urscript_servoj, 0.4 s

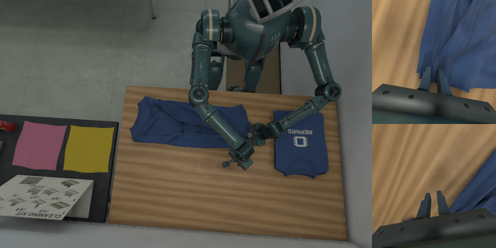R joints 87 12 -90 53 -97 78 -87, 632 -82 886, 17 5 -98, -76 -62 -16, 16. L joints 74 22 -88 84 83 -63 -34, 503 -3 811, 6 -38 -92, -100 5 -8, 16. Torso joints 346. Base. Camera 679 -329 2018, -22 0 -98, 3 100 -1
servoj([1.5136, 0.2107, -1.5665, 0.9306, -1.6943, 1.3695, -1.5196]) # right
rq_move(217) # right
servoj([1.2836, 0.3914, -1.5324, 1.4615, 1.4540, -1.1047, -0.5947]) # left
rq_move(219) # left
set_torso([0.346])
set_base([0.000, 0.000, 0.0000])

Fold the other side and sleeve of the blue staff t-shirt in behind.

servoj([1.5169, 0.1977, -1.5664, 0.9156, -1.6810, 1.3900, -1.5785]) # right
rq_move(176) # right
servoj([1.3527, 0.3751, -1.5426, 1.4506, 1.4913, -1.1694, -0.5029]) # left
set_torso([0.345])
set_base([0.000, 0.000, 0.0001])
